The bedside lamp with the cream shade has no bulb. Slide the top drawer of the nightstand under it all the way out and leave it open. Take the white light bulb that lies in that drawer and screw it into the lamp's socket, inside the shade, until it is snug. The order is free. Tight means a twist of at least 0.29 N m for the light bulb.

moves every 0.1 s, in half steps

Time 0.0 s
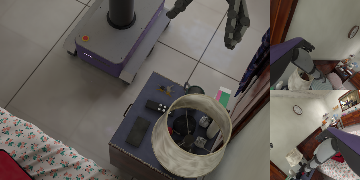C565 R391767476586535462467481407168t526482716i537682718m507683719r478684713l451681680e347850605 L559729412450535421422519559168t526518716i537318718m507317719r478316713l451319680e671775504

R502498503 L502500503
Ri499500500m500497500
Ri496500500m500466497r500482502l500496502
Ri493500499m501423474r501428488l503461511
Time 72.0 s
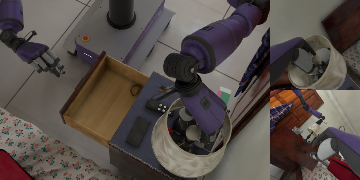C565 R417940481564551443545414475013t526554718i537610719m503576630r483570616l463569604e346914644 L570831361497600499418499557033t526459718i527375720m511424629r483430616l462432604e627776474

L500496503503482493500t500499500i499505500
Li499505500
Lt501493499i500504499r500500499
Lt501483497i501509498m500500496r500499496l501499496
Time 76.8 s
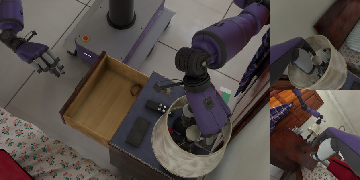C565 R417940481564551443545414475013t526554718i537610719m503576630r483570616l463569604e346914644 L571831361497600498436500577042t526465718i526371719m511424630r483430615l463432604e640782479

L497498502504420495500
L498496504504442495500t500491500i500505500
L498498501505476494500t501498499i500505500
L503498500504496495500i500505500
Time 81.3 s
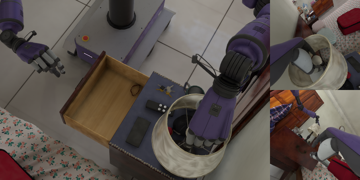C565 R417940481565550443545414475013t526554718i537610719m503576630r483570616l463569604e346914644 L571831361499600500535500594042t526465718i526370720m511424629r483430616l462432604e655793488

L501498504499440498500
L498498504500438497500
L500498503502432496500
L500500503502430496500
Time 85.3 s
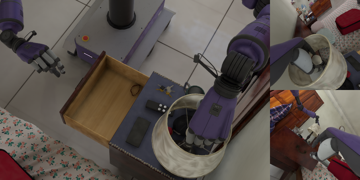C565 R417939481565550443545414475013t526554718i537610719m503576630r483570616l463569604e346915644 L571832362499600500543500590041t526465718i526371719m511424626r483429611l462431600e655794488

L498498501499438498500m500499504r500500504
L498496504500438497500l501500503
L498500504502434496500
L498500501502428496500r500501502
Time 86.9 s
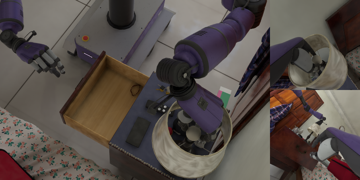C565 R417939481565551443545414475013t526554718i537610719m503576630r483570616l463569604e346915644 L571832362501600500414501550028t526456718i527378719m511424624r483430611l463431600e623777471

Lm500500494r499500495l501499496
Lm500500494r499499495l501499496
Lm500500495r500499495l500499496
Lm500500495r500499495l500499496
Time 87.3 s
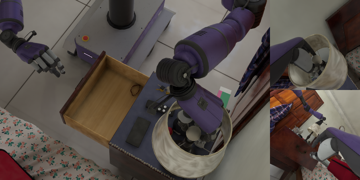C565 R417939481565551443545414475013t526554718i537610719m503576630r483570616l463569604e346915644 L571832362501600500414501550028t526455718i527378719m511424617r483429605l463429595e623777471

Lm500500495r500499495l500499496
Lm500499495r499499495l500499496
hold
Lm500498497r499498498l500499498
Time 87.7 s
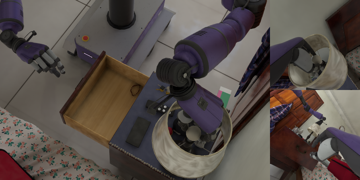C565 R417940481565551443545414475013t526554718i537610719m503576630r483570616l463569604e346915644 L571832362501600500414501550029t526455718i527378719m511423611r483429599l462428590e623777471

hold
L503500500500506500500m500498499r500497499
L503504500500516500500
L504506502500526503500t501477495r500497499
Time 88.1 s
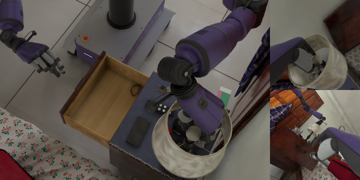C565 R417939481565550443545414475013t526554718i537610719m503576630r483570616l463569604e346915644 L571832362501600500418501557030t526455718i526378719m511421610r483426598l461427589e625778472

L504508502500532503500
L506508501500536503500
L506508501500540500500
L506510501501550502500e537524515
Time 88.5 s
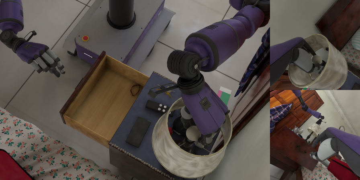C565 R417940481565550443545414475013t526554718i537610719m503576630r483570616l463569604e346915644 L571832362502600500439501579029t525455718i526378719m511421610r483424598l461427589e634782476

L506510501500566503500e549528522
L507510500500574503500e559540529
L507510500499576506500e553542527
L507510500499574506500e539534521
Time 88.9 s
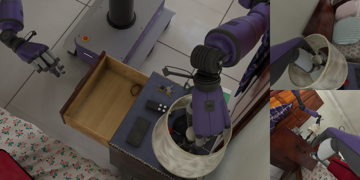C565 R417939481565550443545414475013t526554718i537610719m503576630r483570616l463569604e347914644 L571832361503600501492499600030t526455718i526378719m511421610r483424598l461427589e648788484

L507510500499570506500
L507510500499566506500
L507510500499562506500
L504510499499560506500
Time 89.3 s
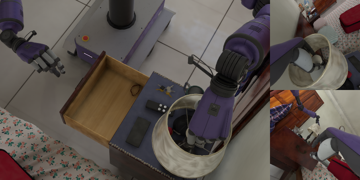C565 R417939481565551443545414475013t526554718i537610719m503576630r483570616l463569604e346915644 L572832361502600500542499591029t530455718i526378719m511421610r483424598l461427589e654794487

L504510499501552504500t496478494
L503510500501544504500e474498477
L503510500500536503500t493478494e471494476
L503508500500528503500
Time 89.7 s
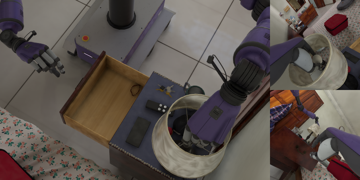C565 R417939481565550443545414475013t526554718i537610719m503576630r483570616l463569604e347914644 L572832361501600499568500573029t532454717i525378719m511421610r483424598l461427589e653794486

L501508502501518502500t491479495i504519496
hold
hold
Lt489479495i504520496
hold
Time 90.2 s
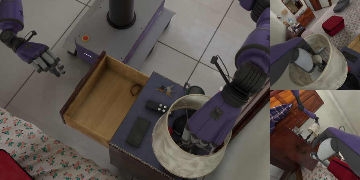C565 R417939481565551443545414475013t526554718i537610719m503576630r483570616l463569604e346914644 L572832361500600500571500571029t532454718i525378719m511421610r483424598l461427589e652794485

Lt488479495
hold
hold
Lt488479495i505520496
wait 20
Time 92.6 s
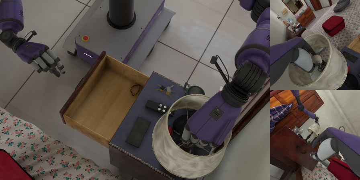C565 R417939481565551443545414475013t526554718i537610719m503576630r483570616l463569604e346914644 L572832361500600500570500571029t530454718i527378719m511421610r483424598l461427589e652794485

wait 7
Lt492482495i503519496
L503506500t495492498i501508499
L503502500t500501500i500499500
L501500502t500502500i500498500
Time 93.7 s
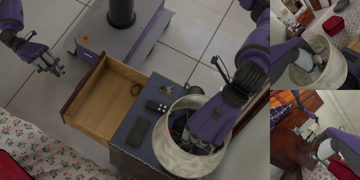C565 R417939481565551443545414475013t526554718i537610719m503576630r483570616l463569604e346914644 L572832361500600500571500571030t530455718i526377719m511421610r483424598l461427589e652794485

L501498502t499502500i500497500
L501492502t499503500i500496500
L500482503500498500500t498511500i500491500m500502507r500501503l500501503
L500470503500494500500t498511500i500494500m500501510r500500507l500501506
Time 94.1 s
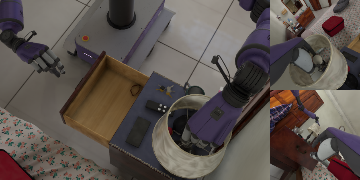C565 R417939481565551443545414475013t526554718i537610719m503576630r483570616l463569604e346914644 L572830360500600500570500571041t529463718i526369719m511422614r483425600l461428591e651793485

L498454504500488500500t498508499i500498500m500501510r500503507l501502505
L498440504499482498500m499500510r500506508l502503509
L498424504499478498500t499500500i500501500m499501509r500504507l501501506e464460484
L498412504497476500500m500501508r500503506l500500505e463456482
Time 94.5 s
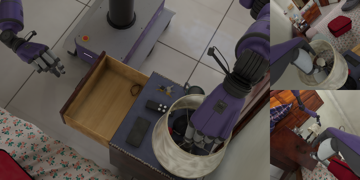C565 R417940481565551443545414475013t526554718i537610719m503576630r483570616l463569604e346915644 L572816360500600500559500581046t527468717i526369719m511423627r483430610l462430600e650789485

L498408511497474500500m500500503r500500504l500500503e466458487
L497412524494472502500m500500502r500500504e479464495
L500430549488472501500l501501502
L503444571484476501500r500499502l501501502
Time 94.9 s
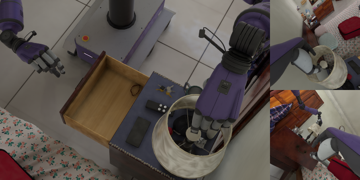C565 R417940481565550443545414475013t526554718i537610719m503576630r483570616l463569604e346915644 L571799367499600493539507592045t527468718i526369719m511424629r483430615l462431603e652784488

L506460589481480504500m500500501r500499501
L505474594480484506500
L503484595483486504500
L506486596486486505500
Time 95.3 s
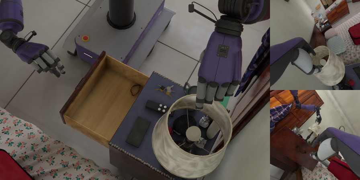C565 R417940481565550443545414475013t526554718i537610719m503576630r483570616l463569604e346915644 L571793386497596473524527593045t527468718i526369719m511424630r483430615l463431604e666795499

L504484597486486505500
L504484597488488504500
L505486594488488504500
L502486591490486502500
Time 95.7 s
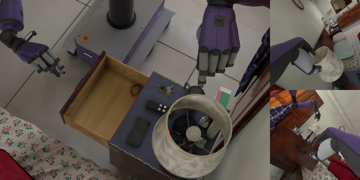C565 R417940481565551443545414475013t526554718i537610719m503576630r483570616l463569604e346915644 L572789405496590456511544589045t527468718i526369719m511424630r483430615l463431604e674805508

L502488579492488503500
L502488562496492501500
L502494545500494500500
L502496530502496499500
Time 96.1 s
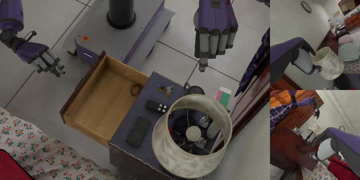C565 R417939481565550443545414475013t526554718i537610719m503576630r483570616l463569604e346915644 L572787416498586449503552586045t527468718i526369719m511424630r483430615l463431604e676808511

L501496516503498498500
L500498507
hold
hold
